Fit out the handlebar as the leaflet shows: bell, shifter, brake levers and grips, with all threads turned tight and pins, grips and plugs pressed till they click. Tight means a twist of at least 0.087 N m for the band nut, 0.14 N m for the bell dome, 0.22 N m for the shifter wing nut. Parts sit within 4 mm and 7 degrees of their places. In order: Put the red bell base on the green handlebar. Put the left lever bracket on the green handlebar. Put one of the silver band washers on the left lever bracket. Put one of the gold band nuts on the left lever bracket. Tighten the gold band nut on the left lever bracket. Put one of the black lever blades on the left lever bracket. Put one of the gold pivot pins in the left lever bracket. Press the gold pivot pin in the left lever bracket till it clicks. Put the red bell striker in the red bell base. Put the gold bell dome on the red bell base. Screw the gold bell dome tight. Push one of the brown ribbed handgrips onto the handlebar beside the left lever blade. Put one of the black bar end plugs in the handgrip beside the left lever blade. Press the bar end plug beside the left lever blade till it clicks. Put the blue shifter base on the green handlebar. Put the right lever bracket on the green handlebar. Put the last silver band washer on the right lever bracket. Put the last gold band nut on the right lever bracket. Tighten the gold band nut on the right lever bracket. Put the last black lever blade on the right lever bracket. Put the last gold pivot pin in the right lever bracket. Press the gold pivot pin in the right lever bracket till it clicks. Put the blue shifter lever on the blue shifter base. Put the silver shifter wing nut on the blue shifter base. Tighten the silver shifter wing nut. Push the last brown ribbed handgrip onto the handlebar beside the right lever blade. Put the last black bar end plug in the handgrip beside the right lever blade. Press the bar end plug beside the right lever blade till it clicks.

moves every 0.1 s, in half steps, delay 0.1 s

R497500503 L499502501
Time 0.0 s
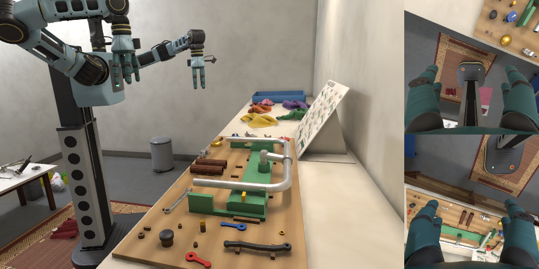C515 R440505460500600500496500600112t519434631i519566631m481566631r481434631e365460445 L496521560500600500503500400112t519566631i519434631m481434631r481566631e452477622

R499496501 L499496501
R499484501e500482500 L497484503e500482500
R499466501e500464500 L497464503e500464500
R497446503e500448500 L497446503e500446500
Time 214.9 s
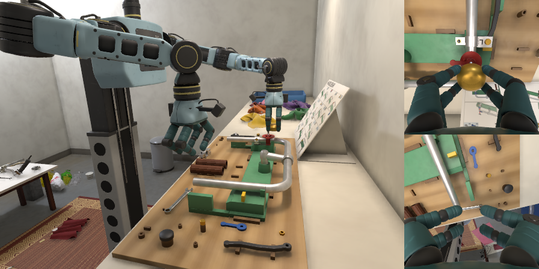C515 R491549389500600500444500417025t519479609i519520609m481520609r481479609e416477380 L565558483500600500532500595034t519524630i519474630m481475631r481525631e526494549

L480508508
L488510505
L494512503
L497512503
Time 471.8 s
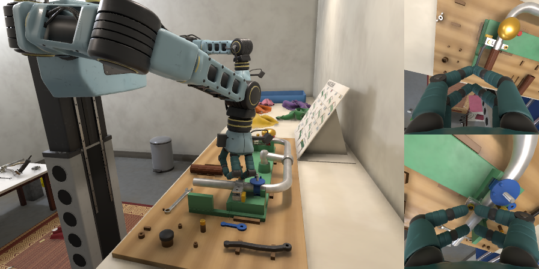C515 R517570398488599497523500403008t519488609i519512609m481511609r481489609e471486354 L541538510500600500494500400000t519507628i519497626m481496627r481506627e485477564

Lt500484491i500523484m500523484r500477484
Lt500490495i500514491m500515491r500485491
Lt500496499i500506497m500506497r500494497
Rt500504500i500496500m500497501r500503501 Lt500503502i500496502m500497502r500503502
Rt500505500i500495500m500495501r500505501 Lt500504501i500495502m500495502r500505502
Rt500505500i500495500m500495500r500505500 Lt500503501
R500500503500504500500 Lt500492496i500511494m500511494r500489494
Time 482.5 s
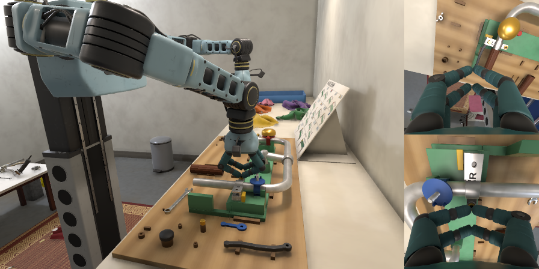C515 R523571404503599512404499528000t519492609i519508610m481506607r481494608e469488351 L541538510500600500494500400001t519510630i519493628m481492628r481510628e485477564

Rt500505496 Lt500480489i500527483m500527483r500473483
R497502503500498500500t500502499i500497498m500498499r500502499 Lt500472481i500536470m500537469r500463470
R497502503500496500500t500499500i500501500m500501500r500499500 Lt500478485i500529476m500530476r500470476
R494502503500470500500t500497500i500503500m500503500r500497500 Lt500484490i500522484m500522484r500477484
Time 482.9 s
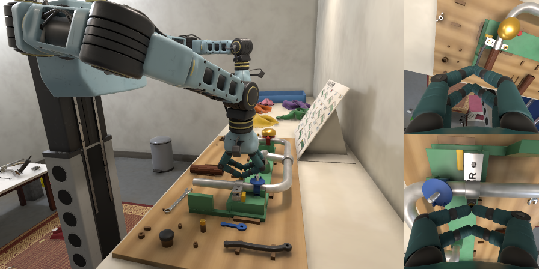C515 R523571404503599512404499528000t519492609i519508610m481506608r481494608e469488351 L541538510500600500494500400000t519507628i519498626m481496627r481506627e485477564

R489502502500434500500t500496500i500504500m500503500r500497500 Lt500490495i500513491m500514491r500486491
R483500502499396499500t500498500i500503500m500503500r500497500 Lt500497499i500505497m500505497r500495497
R479500500494370497500t500499500 Lt500503502i500495502m500496502r500504502
R476502498493354495500m500502501r500498501 Lt500504502i500495502m500495502r500505502
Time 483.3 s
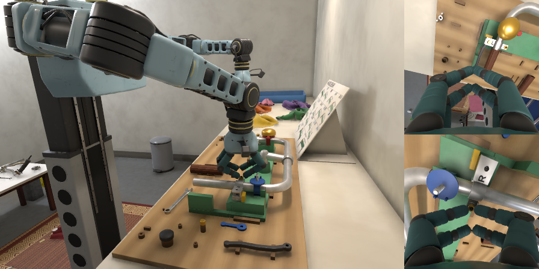C515 R521571404499599511400500492007t519489609i519512610m481509608r481491608e469488352 L541538510500600500494500400000t519508629i519497626m481495627r481507627e485477564

R478502493494346497500
R481502488494342500500e504486502 Lt500493496i500509495m500510495r500490495
R485500484497340503500 Lt500480489i500526483m500527483r500473483
R490500480500340506500 Lt500472481i500536470m500536469r500463470
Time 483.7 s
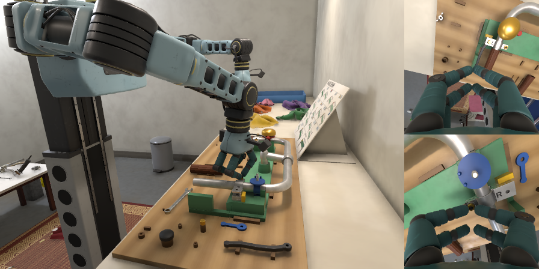C515 R518571402494600505439500420008t519488609i519512609m481511609r481489609e470487352 L541538510500600500494500400000t519508629i519496626m481495627r481507627e485477564

R494498478502342509500 Lt500478486i500529477m500530476r500470477
R497500481502376509500 Lt500484491i500521485m500522484r500477485
R499500490503422506500 Lt500490495i500513492m500514491r500486491
Lt500497499i500504498m500505497r500495497
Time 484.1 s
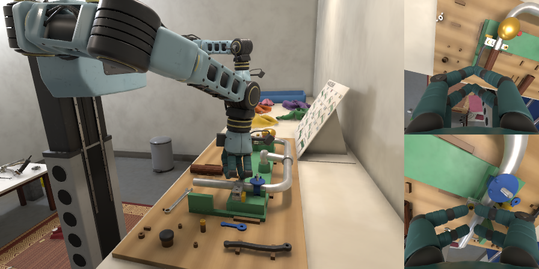C515 R517571398489599498514500401008t519488609i519512609m481511609r481489609e471485354 L541538510500600500494500400000t519507628i519498626m481496627r481506627e485477564

Lt500503502i500495503m500496502r500504502
Lt500504502i500495503m500495502r500505502
hold
Lt500493496i500509495m500510495r500490495
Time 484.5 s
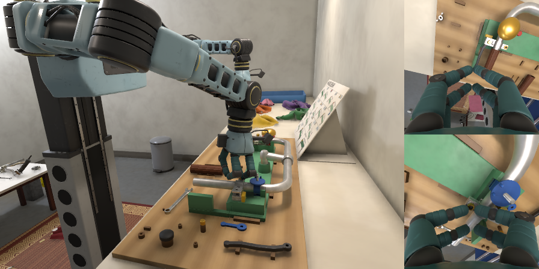C515 R517571398488599498523500403008t519488609i519512609m481511609r481489609e471485354 L541538510500600500494500400001t519511630i519494628m481492628r481510628e485477564

Lt500480489i500526482m500527483r500473483
Rt500505500i500495500m500495501r500505501 Lt500472481i500536469m500537469r500463470
Rr500505501 Lt500478486i500529476m500530476r500470477
R498502504499504499500t500505500i500495500m500495500r500505500 Lt500484491i500522485m500522484r500477485
